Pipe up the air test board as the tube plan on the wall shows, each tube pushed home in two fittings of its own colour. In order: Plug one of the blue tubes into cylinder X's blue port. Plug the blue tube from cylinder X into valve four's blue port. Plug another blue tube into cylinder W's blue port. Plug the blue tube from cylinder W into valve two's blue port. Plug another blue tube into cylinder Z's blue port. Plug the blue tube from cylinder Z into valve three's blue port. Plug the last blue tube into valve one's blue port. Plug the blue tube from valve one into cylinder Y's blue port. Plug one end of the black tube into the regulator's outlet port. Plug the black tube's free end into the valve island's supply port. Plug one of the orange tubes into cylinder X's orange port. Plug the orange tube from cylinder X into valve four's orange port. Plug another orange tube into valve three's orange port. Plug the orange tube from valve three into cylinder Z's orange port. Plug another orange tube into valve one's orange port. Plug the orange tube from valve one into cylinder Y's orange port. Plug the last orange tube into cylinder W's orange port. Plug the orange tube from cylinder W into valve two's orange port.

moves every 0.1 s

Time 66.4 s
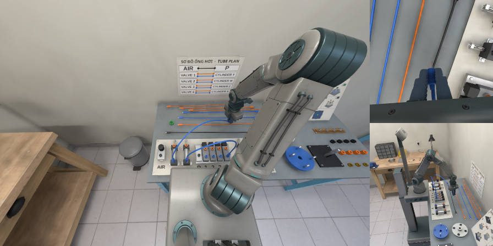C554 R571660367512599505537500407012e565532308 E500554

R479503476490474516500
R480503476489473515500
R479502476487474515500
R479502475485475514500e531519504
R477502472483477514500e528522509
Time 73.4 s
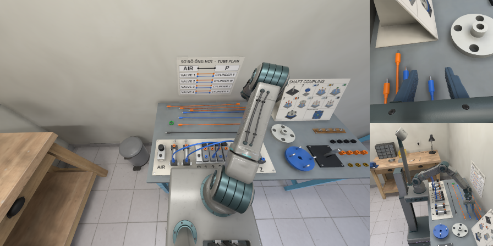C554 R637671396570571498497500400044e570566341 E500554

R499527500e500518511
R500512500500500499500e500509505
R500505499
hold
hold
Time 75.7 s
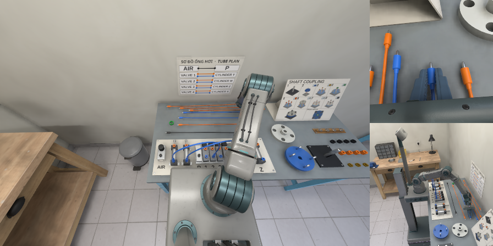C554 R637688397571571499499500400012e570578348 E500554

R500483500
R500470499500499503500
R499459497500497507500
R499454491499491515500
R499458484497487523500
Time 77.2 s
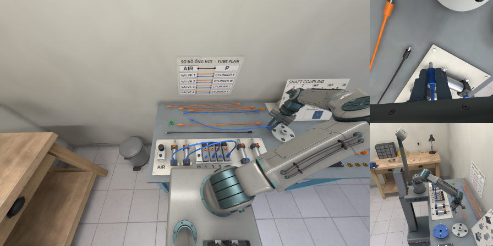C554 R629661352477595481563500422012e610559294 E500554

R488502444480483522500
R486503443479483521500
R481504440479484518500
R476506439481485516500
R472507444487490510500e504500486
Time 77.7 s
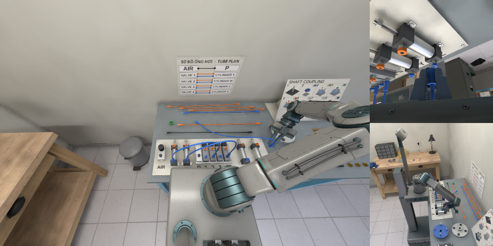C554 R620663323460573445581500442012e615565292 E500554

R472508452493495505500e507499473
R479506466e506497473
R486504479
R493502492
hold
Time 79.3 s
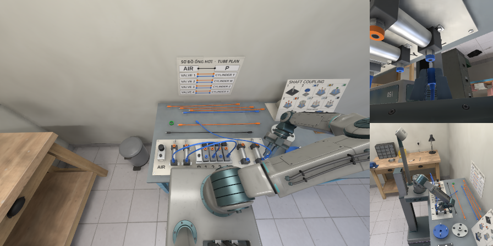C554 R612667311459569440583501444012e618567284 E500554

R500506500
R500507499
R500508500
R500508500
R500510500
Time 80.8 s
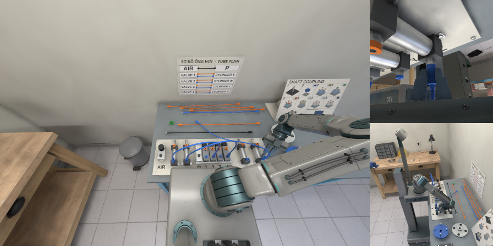C554 R612671311458568440583501444012e620570286 E500554

hold
hold
hold
R501499501501500500512
hold
hold
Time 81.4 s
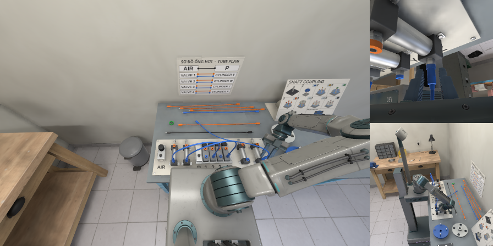C554 R612671311458569441583501444024e620569285 E500554

hold
R502499502
R505497507
R511491516
R517482526
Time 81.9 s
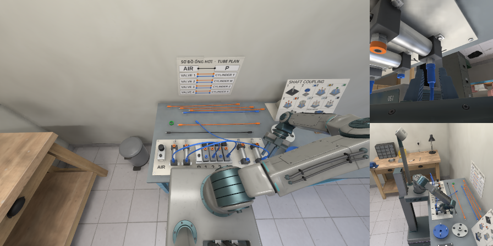C554 R614670314458569441583501444024e620570287 E500554

R520468533503500497503
R520453534507500494500
R506449535514500490500
R485458538522500485500e470450482
R463474541527500481504e463447479
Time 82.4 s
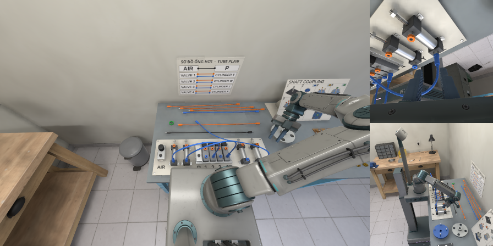C554 R618650331468583454583501444027e611556287 E500554

R448489540527500481500
R440499538526496484500
R437504538524489486500
R436504537520482489504
R435504537515476493500
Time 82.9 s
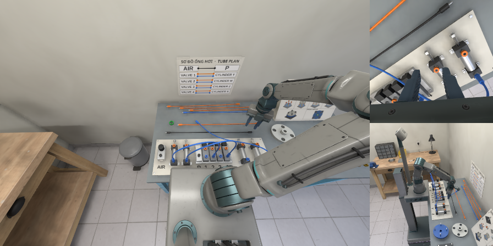C554 R590648350497600492589499455035e591537285 E500554

R435504538511472497500
R435504537509471499500
R435504537512471499504
R435503537519471499500
R436503536525471502500
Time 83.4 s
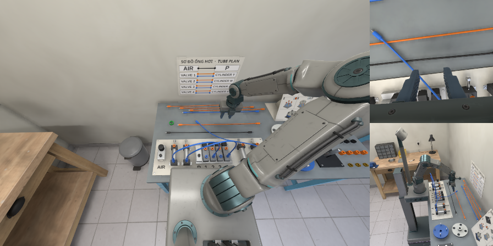C554 R558649369500599514600500503039e583535297 E500554

R437502536527472504500
R449503529524476506503
R466503519516483505500
R482504511511490504500e485497509
R488505507508492504500e486498509
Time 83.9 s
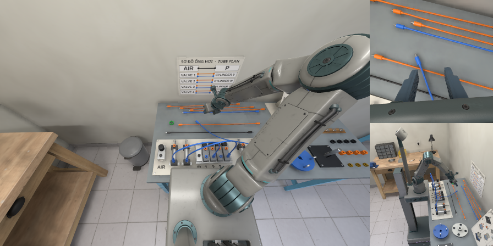C554 R536651381483588544593499537042e573533304 E500554

R487508504506492504500e508509509
R487507506506492503500e535523508
R489505509508493504500e549531508
R488509510509490505503
R483521510510486506500
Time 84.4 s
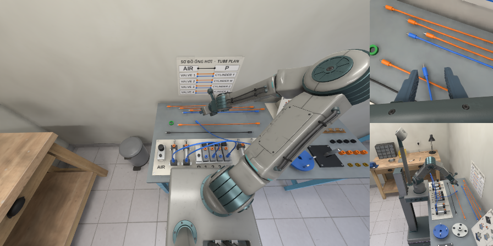C554 R529655384470581550586501550046e587544309 E500554

R481532510511483507500
R485540509510485507500
R490545504506491505500
R495542501503496502500
R498531500
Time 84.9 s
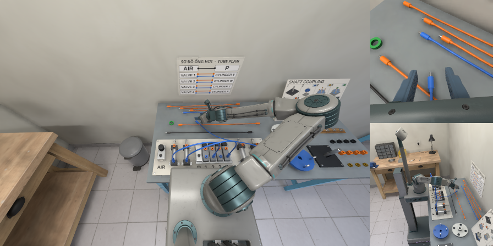C554 R522673387453571553575500566045e611581317 E500554

R499518500
hold
hold
R501499500
hold
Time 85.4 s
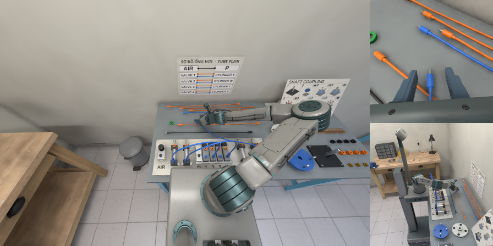C554 R522678387453571553575500566045e612587318 E500554

R501501499500500500476
R499505499
R498509499500501500500
R498516499e507525501
R498520498500502500500e510535499
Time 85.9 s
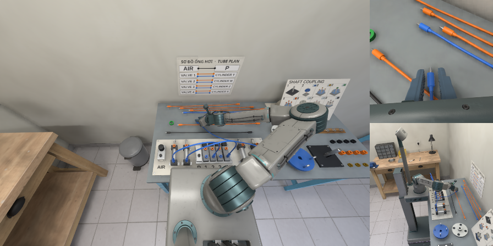C554 R522681387454571553575500566021e613592319 E500554

R499519499e507531500
R499512500e504519500
R500506500
R500502499500500500479
hold
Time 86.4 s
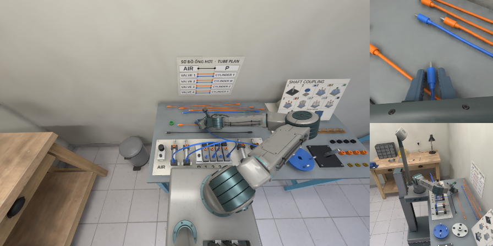C554 R522687387454571554576500565021e615601319 E500554

R500500500
hold
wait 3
R500498500
R500496500
R500491500
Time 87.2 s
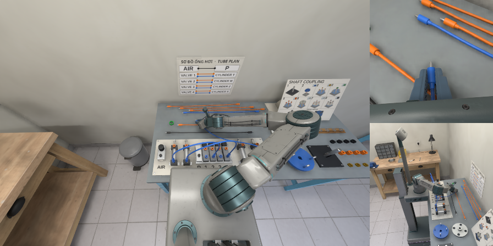C554 R522686387454571554576500565012e615600319 E500554

R500485500499501500500
R501473500498503498500
R501463499495506496500
R502460496490511493500
R504464493485516490500e448414506
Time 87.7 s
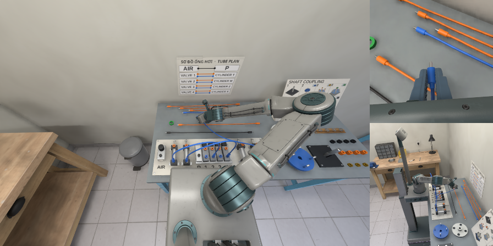C554 R522671386465578551583501556012e608578319 E500554

R506472489481518488500e438417503
R508477486480518488500e445436499
R511481480477515489500e468465496
R514485473474511489500e489488497
R517491464471504489500e501501500
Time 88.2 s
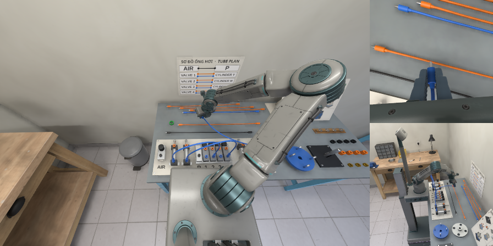C554 R527661376493597522594499534012e588552319 E500554

R518495459471497489500e505507503
R519499455471492489500
R520501454472490489500
R521502454471494488500
R522502454471500487500
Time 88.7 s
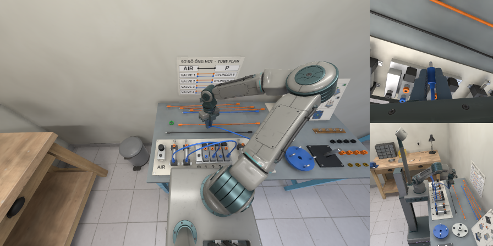C554 R537660354512596475590500543012e588555322 E500554

R522502453472506487500
R521503452472509488500
R521505449474511490500e507518511
R521507446476511492500e513519505
R519508446484508495500
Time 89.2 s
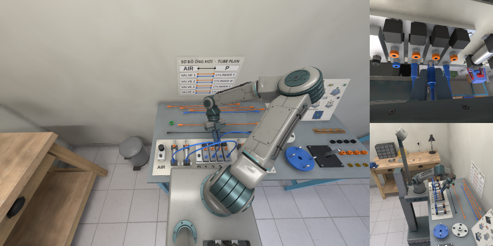C554 R547662329519573435596500529012e589562327 E500554

R515507451492504498500
R510505464
R507504477
R504502489
hold
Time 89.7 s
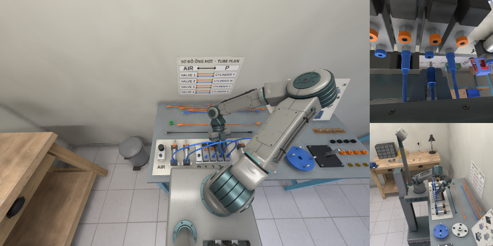C554 R551664315519571432596500527012e593561322 E500554

hold
hold
hold
hold
hold
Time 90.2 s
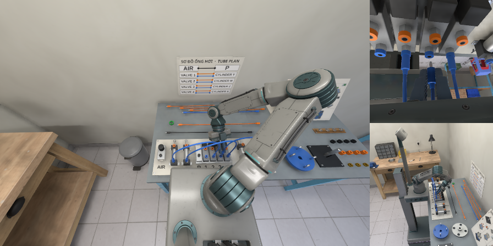C554 R551664315519571432596500527012e593561322 E500554

hold
hold
R500502499
R500503498501500500500
R500504497502500500500
R499504497
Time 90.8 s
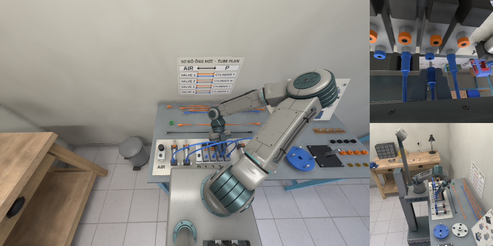C554 R551666315519572433596500527012e593561322 E500554

R500504498501500500500
R500503499501500500500
R500503500
R500503500
R500505500
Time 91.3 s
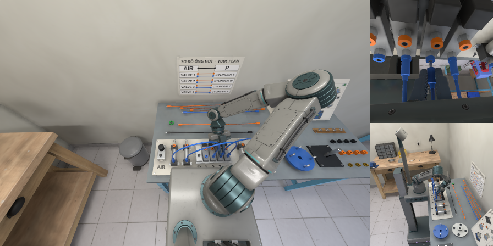C554 R551667314519573434596500527012e594561323 E500554

R500506500
R500507500
R500509499
R501511498
R501513498
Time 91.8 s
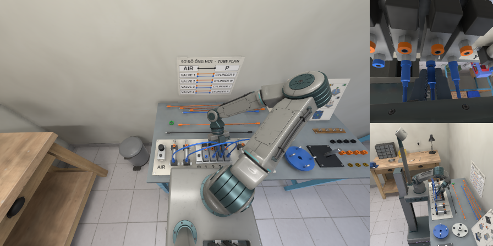C554 R551670315519572433596499527012e594564325 E500554

R501515497
R501515496
R501513497
R501512497
R501508498
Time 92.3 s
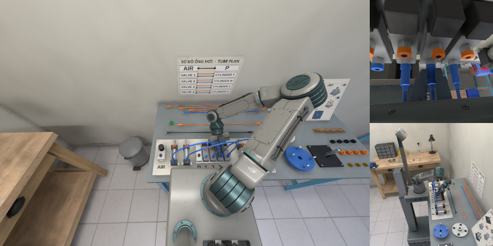C554 R551671315519571432596499527013e594566326 E500554

R501504499
R500501499
R500499499
hold
hold
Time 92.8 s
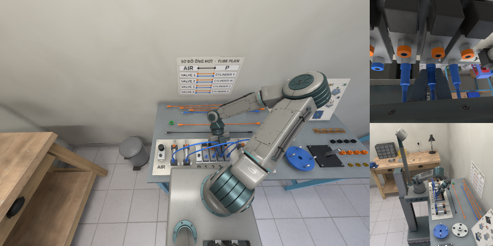C554 R551671314519573434596500527012e594564325 E500554

R500503499
R501506498
R501510498
R501514497
hold
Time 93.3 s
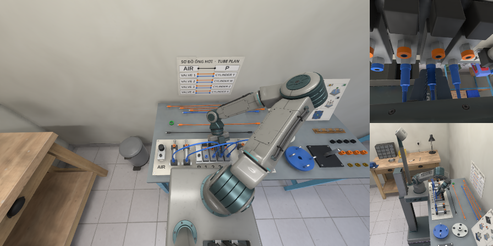C554 R551671314519571432596499527013e593565326 E500554

R501514497
hold
R501512497
R501508498
R501504499
R500501499
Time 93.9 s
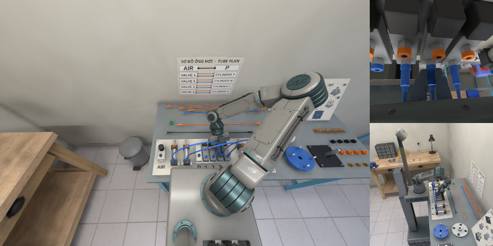C554 R551671314519571433596500527013e593565326 E500554

R500499500
hold
hold
hold
R500500500500500500510
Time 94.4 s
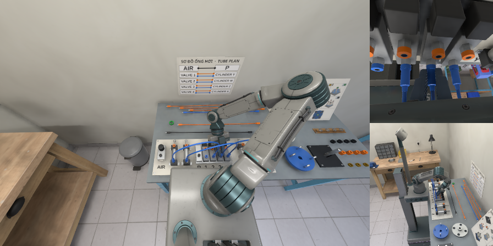C554 R551671314519572434596500527014e594564325 E500554

hold
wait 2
R500499500
R500492499
R500485498e502490490
R501483497
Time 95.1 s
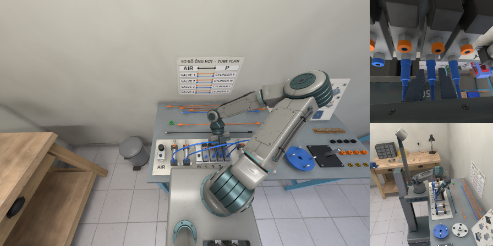C554 R551668314519572434596500527023e594562323 E500554

R501486497
R501492498
hold
hold
R500501500500500500487
